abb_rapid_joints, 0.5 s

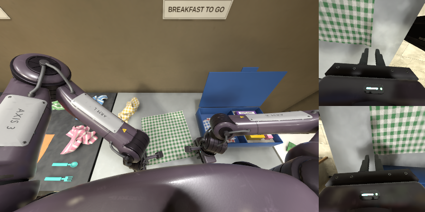R joints 80 71 -119 142 -67 -32 63, 219 -233 58, 0 0 -100, 100 3 0, 16. L joints 98 6 -129 133 -56 -19 121, 210 61 58, 0 0 -100, -100 -3 0, 20. Torso joints 769. Base. Head -8 54. Camera 127 -12 670, 58 -8 -81, -14 -99 0
T_ROB_R: MoveAbsJ [79.9,70.8,-119.2,141.8,-66.5,-31.8,63.3], vmax, fine, tool0;
T_ROB_R: g_MoveTo 15.8;
T_ROB_L: MoveAbsJ [97.7,5.7,-128.8,133.2,-55.8,-18.9,120.6], vmax, fine, tool0;
T_ROB_L: g_MoveTo 20.0;
Set_torso [768.9];
Set_base [0.0,0.0,0.0];
Set_head [-8.0,53.9];

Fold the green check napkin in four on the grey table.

T_ROB_R: MoveAbsJ [87.1,69.0,-111.7,139.4,-74.5,-19.0,66.2], vmax, fine, tool0;
T_ROB_R: g_MoveTo 37.8;
T_ROB_L: MoveAbsJ [105.1,13.4,-124.3,131.9,-57.0,-8.5,113.7], vmax, fine, tool0;
T_ROB_L: g_MoveTo 39.4;
